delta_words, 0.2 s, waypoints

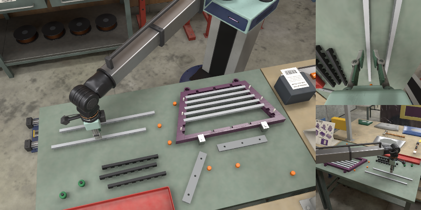R -241 911 499, 0 100 0, -21 0 98, 24. Base. Camera 965, -1 82 57, 100 1 0

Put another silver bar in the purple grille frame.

R left 1 down 21 near 1 B500500500
